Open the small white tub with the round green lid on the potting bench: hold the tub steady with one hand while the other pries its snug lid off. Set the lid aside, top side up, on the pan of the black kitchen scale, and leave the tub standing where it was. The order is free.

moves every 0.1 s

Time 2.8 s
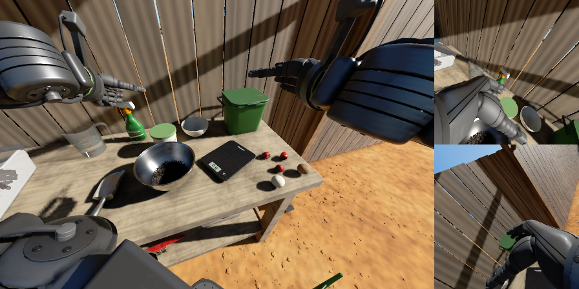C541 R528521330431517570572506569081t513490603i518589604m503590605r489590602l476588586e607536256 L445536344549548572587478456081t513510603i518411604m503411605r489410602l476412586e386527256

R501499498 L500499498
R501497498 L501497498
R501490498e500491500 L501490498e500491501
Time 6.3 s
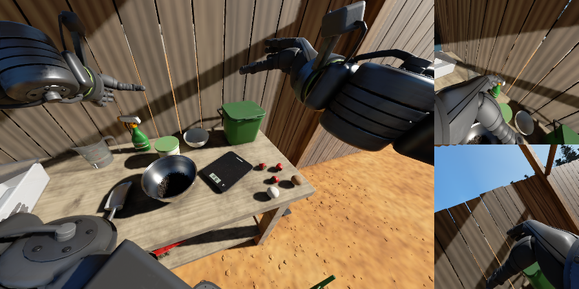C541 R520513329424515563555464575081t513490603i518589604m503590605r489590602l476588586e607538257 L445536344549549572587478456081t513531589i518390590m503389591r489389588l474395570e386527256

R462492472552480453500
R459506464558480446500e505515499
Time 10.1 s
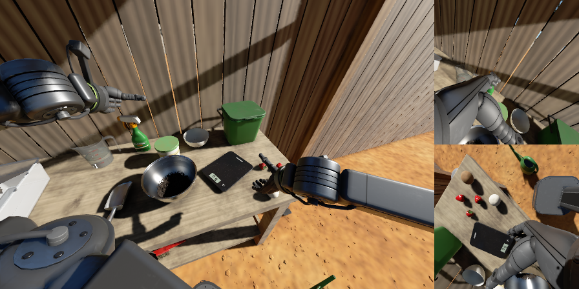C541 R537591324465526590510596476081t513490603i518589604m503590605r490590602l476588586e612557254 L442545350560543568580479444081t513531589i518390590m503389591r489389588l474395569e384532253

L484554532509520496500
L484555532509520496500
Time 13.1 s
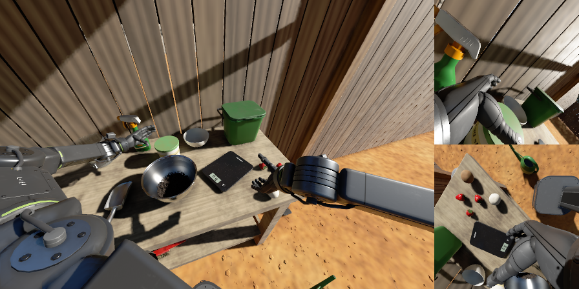C541 R536591324465526590510596476077t513494604i518583605m503585605r490585602l476585588e611557255 L426607387598512513513500401081t513531589i518390590m503389591r489389588l474395569e393561298

R486500510t500512500i500488500m500488500r500488500l500491504 L502553501
R485499510t500512500i500489500m500488500r500488500l500493502 L508553501
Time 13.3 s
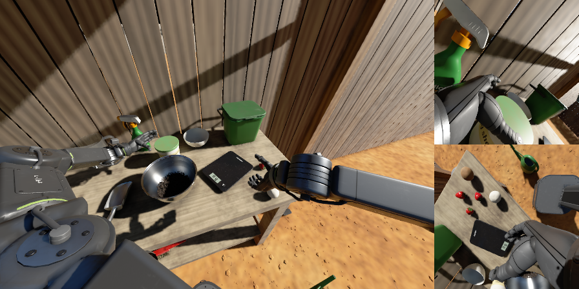C541 R534591326465526590510596475062t513502605i518575606m503577605r490577602l476579590e609557257 L426615387598512513513500401081t513531589i518390590m503389591r489389588l474395569e396566302

R485499510t500512500i500489500m500488500r500488500l501489502 L515547501
R484499510t500512500i500489500m500488500r500489500l501487501 L521535501
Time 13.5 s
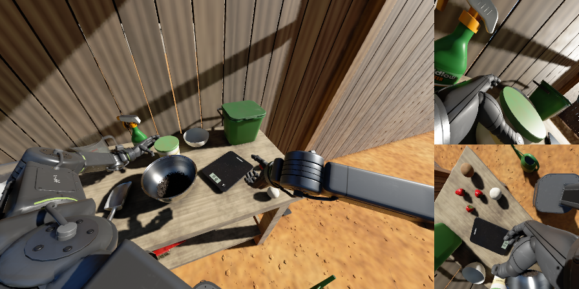C541 R531591327465526590510596475047t513509605i518568606m503569605r490569602l477573592e607557259 L428623387598512513513500401081t513531589i518390590m503389591r489389588l474395569e400571305

R483499511t501513498i500494499m500497499r500495500l500493500 L524524501
R482499512t500499500i500498500m500499500l500501500 L524515501
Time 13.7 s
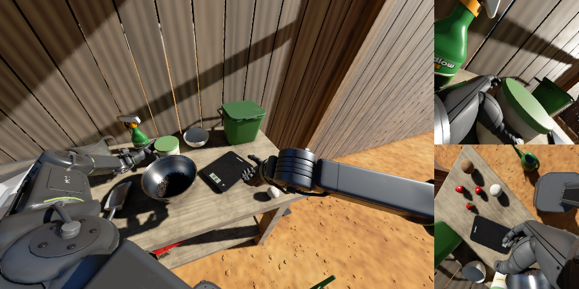C541 R528591329465526590510596475034t513516604i518562605m503563605r490564602l477565592e605557262 L432628388598512513513500401081t513531589i518390590m503389591r489389588l474395569e403574307

R482499512t500501500i500499500m500498500r500498500l500498500 L521510501e510506508
R482500512t501514497i500491498m500494499 L519507501
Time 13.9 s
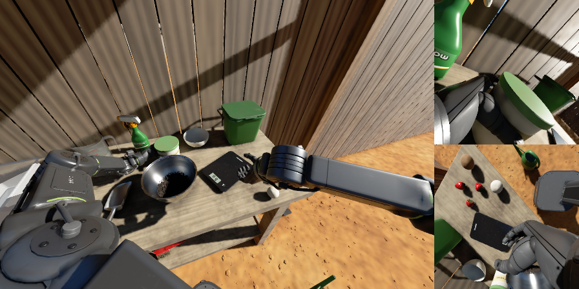C541 R526591332465526590510596475035t513516604i518563605m503564605r490563602l477567592e602557265 L435630388598512513513500401081t513531589i518390590m503389591r489389588l474395569e404575308

R483500511501499501500t500501500i500498500m500498500l500500499 L515504501
R488500508t500508499i500495500m500497500l500499500 L511502500
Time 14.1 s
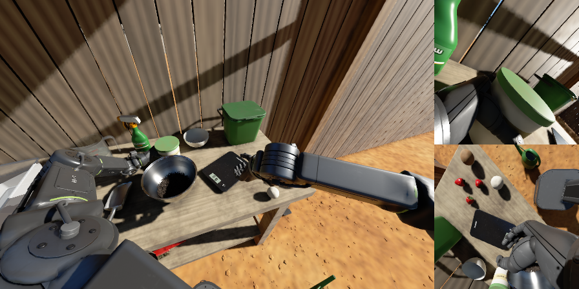C541 R523592334465526590510596475022t514524603i518557604m503560604r490562602l477564592e599558267 L438632389598512513513500401081t513532589i518390590m503389591r489389588l474395569e405576309

Rt499493502i500504501m500501501 Lt499500500
Rl500498500
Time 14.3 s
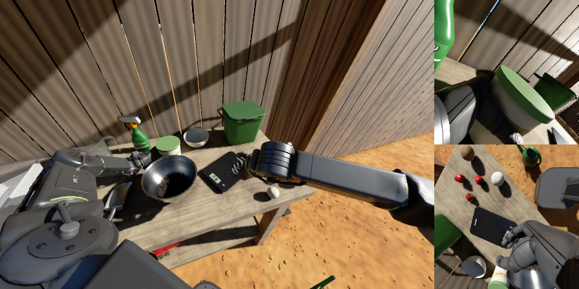C541 R521592335464526590509597476023t513523604i518557605m503560605r490562602l477564592e598558268 L439632389598513513513500401081t513532589i518390590m503389591r489389588l474395569e406576309

R500499499m500501500 Lt500499500
Rt500498500
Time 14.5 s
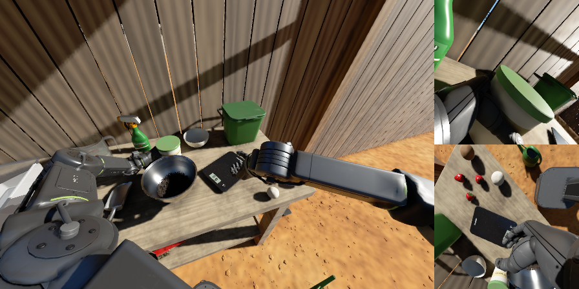C541 R521592335464525590509597476030t512518605i518561605m503561605r490562602l477563592e598558268 L439632389598513513513500401081t512531589i518390590m503389591r489389588l474395569e406576309

Lt501500500
Lt500496504i500505504m500505504r500506504l501504504
hold
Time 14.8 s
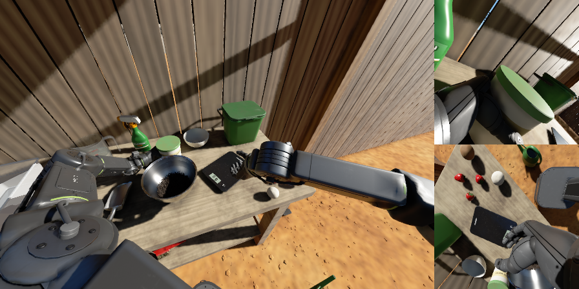C541 R521592335464526590509597476031t512518605i518561605m503561605r490562602l477563592e598558268 L439632389598513513513500401081t513530590i518391591m503390591r489390589l474396571e406576309

Lt500496504i500505504m500504504r500505504
Li500498499m500504504r500504504l500501501
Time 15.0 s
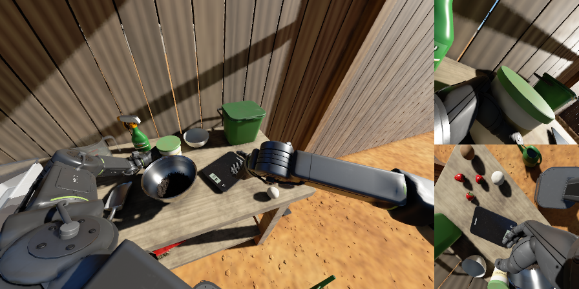C541 R521592335464526590509597476031t512518605i518561605m503561605r490562602l477563592e598558268 L439632389598513513513500401081t513528592i518394593m503394594r489395592l475398573e406576309

Lt500501500m500505504r500504503l500500501
Lt500503497m500506504r500505504
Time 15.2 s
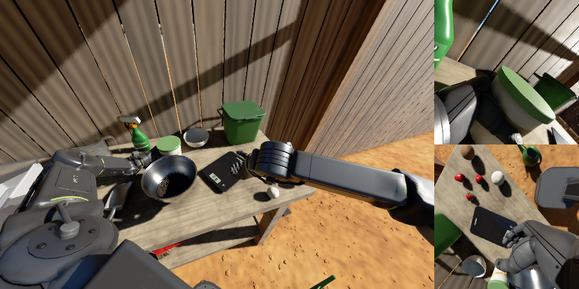C541 R521592335464525590509597476031t512518605i518561605m503561605r490562602l477563592e598558268 L439632389598513513513500401081t513527593i518392592m503397597r489397594l475398574e406576309

Li500499499m500506504r500506504l501501502
Lt500497501i500504502m500501500r500503502l501505505
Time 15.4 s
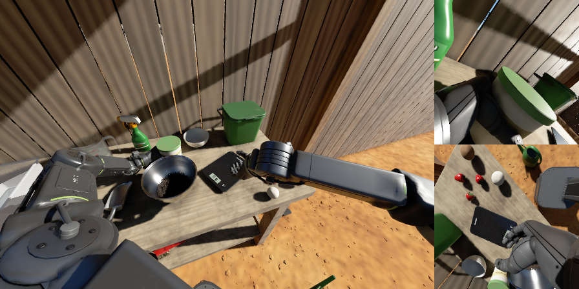C541 R521592335464525590509597476031t512518605i518561605m503561605r490562602l477563592e598558268 L439632389598513513513500401081t513529591i518392592m503399599r489400597l475398574e406576309

Lt500488508i500509505m500503500l501506505
Lt500480511i500512506m500505500
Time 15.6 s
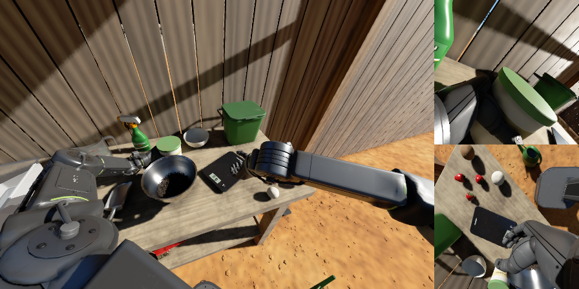C541 R521592335464525590509597476031t512518605i518561605m503561605r490562602l477563592e598558268 L439632389598513513513500401081t513526593i518396594m503400599r489401597l476402578e406576309

Lt500481510i500511506m500508502r500504501
Lt500484507i500510505m500511503r500508503l500501501
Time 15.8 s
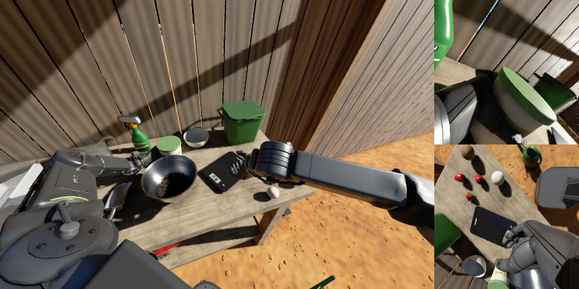C541 R521592335464525590509597476031t512518605i518561605m503561605r490562602l477563592e598558268 L439632389598513513513500401081t513518599i518399596m503400599r489401597l476404579e406576309

R498499500 L501496498t500486505i500511505m500512503l500502502
R493499504 L502491498t500486504i499512505m500512504l500503503
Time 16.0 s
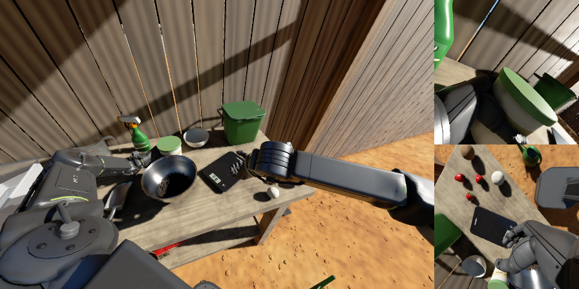C541 R521592335464526590509597476031t512518605i518561605m503561605r490562602l477563592e598558268 L439632389598512513513500401081t513515600i518402598m503403600r489404598l476405580e406576309

R488499508 L503484497t500486504i499512505m500512504r500506502l500504503
R485499509 L503478497t500486503l500504503
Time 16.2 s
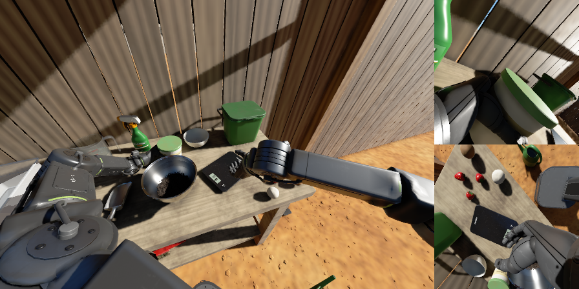C541 R519591337464526590509597476031t512518605i518561605m503561605r490562602l477563592e596558269 L440630389598513513513500401081t513514600i517405599m503406602r489407599l476407582e404574308

R485499509e484497511 L504469497t500484504i500510504m501511503r501504502l500503503
R487499508 L506460496t499483504i500510504m501511503l500503502
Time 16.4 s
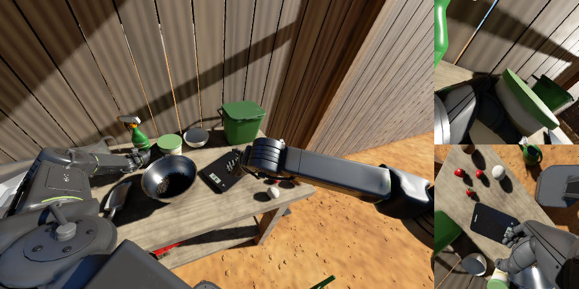C541 R517592338464526590509597476031t512518605i518561605m503561605r490562602l477563592e593558271 L440627388598513513513500401081t513514601i517407600m503408603r489408600l476409584e402571307

R489499508 L511450494500499499500t499482504i500510504r500503502l500503502
R489499506 L518444491500498499500t500482504i500511504m501511503r500505502l500503502
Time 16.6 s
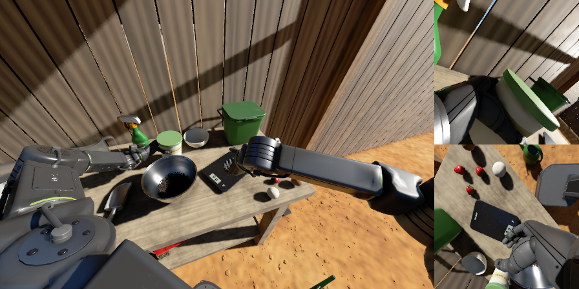C541 R515592340464526590509597476031t512518605i518561605m503561605r490562602l477563592e591558272 L441620388598513513513500401081t511513601i517408601m503409604r490409601l476411585e399567304

R490499506 L529446487501495499500t501481503m501512502r500506502
R489499506 L542454483501491500500t501481503i500512503m501513502r500511503l500502501
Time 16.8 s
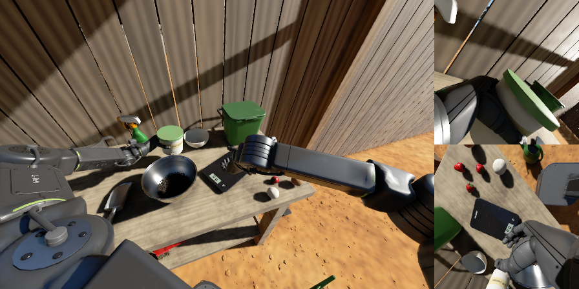C541 R513592341464526590509597476031t512518605i518561605m503561605r490562602l477563592e589558273 L445611387598512515516500401081t512512602i518409602m503410605r489410602l476413586e395562299

R490499506 L553468479501488500500
R491499506 L562482475500486500500
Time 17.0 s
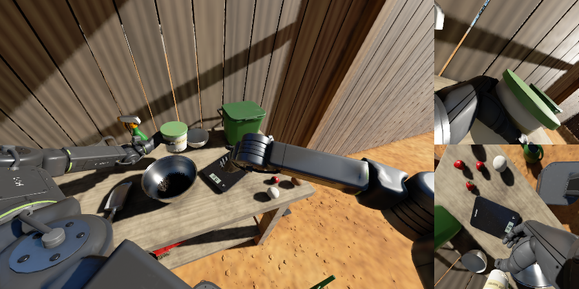C541 R511592343464526590509597476031t512518605i518561605m503561605r490562602l477563592e588558275 L452605385597512522522501403081t513511602i518410602m503411605r489412602l476414587e392560296

R492499505 L566492472500485500500
R493500505 L567497472499485500500
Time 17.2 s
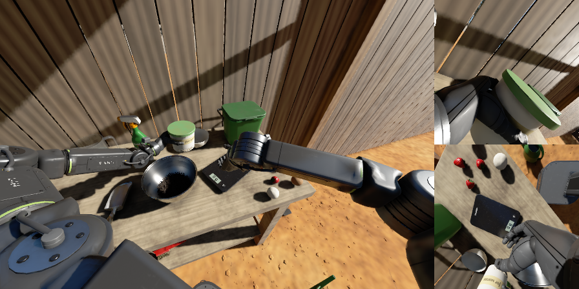C541 R510592344464526590509597476031t512518605i518561605m503561605r490562602l477563592e586558276 L463603381595511530530501405081t513511602i517410602m503412606r489413603l476414587e392560296

R493500504 L564500473499484500500
R494499504 L559501475499485501500
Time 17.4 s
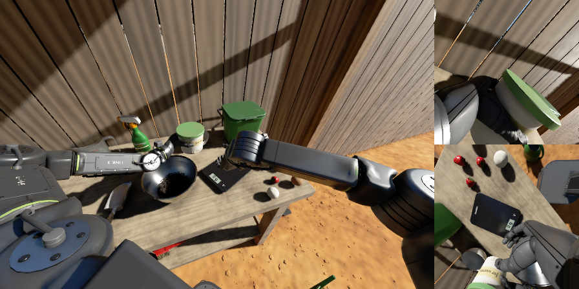C541 R508592345464526590509597476031t512518605i518561605m503561605r490562602l477563592e585558276 L473602377592510538538501408081t514511602i517411603m503412606r489413603l476414587e394561298

R494499503 L552502478499487501500
R494499503 L544501481499489501500t497482502i500510503m501511501e526514529
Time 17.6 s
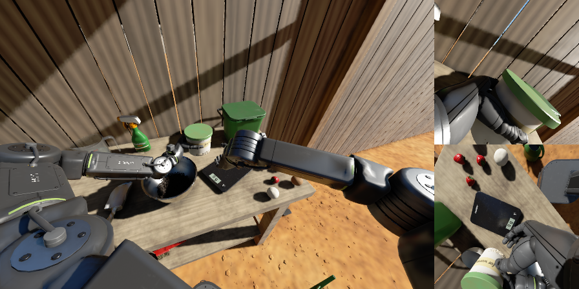C541 R507592346464526590509597476031t512518605i518561605m503561605r490562602l477563592e583558277 L482603374588511545546500411081t515510603i517410602m503412606r489413603l476414587e397564303

R494499502 L536501484499491501500
R494499502 L530499487500493501500
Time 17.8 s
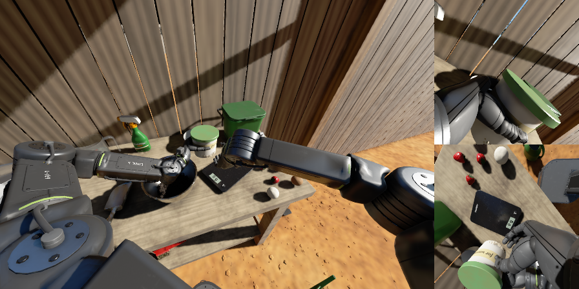C541 R506592346464526590509597476031t512518605i518561605m503561605r490562602l477563592e582558277 L488603371586512550551500414081t514509603i517410603m503412606r489413603l476414587e401566307

R495499502 L522499490500495500500
L513499493500497500500
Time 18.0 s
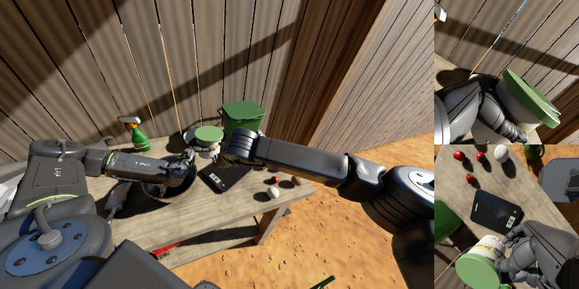C541 R505592347464526590509597476031t512518605i518561605m503561605r490562602l477563592e581558278 L492603370584512553554500416081t514509603i517409603m503411606r489413603l476414587e404567310

L506499496
Lt496483501m501513501r501508502
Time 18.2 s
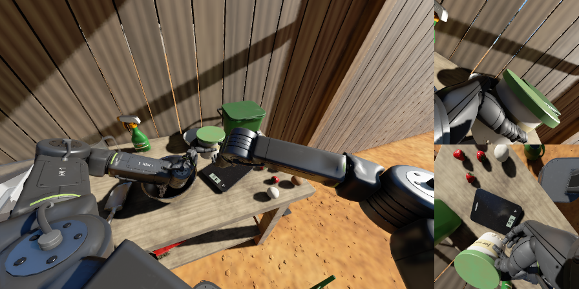C541 R505592347464526590509597476031t512518605i518561605m503561605r490562602l477563592e580558278 L493603369583512554555500416081t514509603i517409602m503411606r489412603l476414587e405568311

hold
R501499498
hold
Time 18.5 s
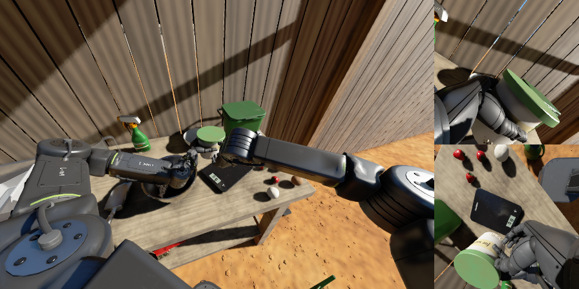C541 R505592347464526590509597476031t512518605i518561605m503561605r490562602l477563592e581558278 L493603369583512554555500416081t514508604i517409602m503411606r489412603l476414587e406568311

hold
R498498508498500501500 Lt496484501i500512503m501515501r502510502
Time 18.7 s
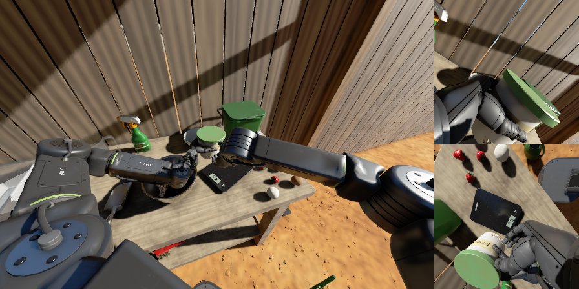C541 R505592347464526590509597476031t512518605i518561605m503561605r490562602l477563592e581558278 L493603369583512554555500416081t514508604i517409602m503411606r489412603l476414587e406568311

R496498517495500503500
R494498523495500503500
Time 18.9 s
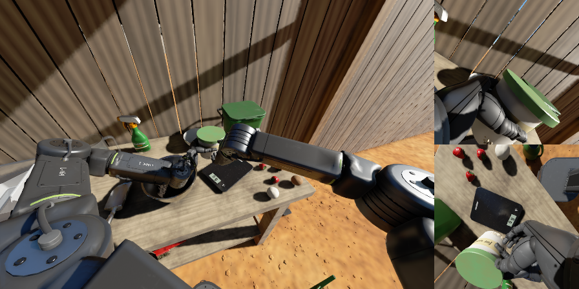C541 R504591351464528589508596473031t512518605i518561605m503561605r490562602l477563592e579558279 L493603369583512554555500416081t514508603i518409602m503411606r490412603l476414587e405568311

R494499522496500503500
R494499518
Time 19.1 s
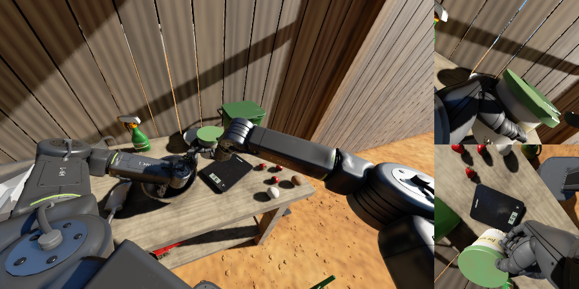C541 R503592355463529588506596471031t512518605i518561605m503561605r490562602l477563592e576558279 L493603369583512554555500416081t514508603i518409602m503411606r490412603l476414587e406568311

R495499514499500501500
R496499511
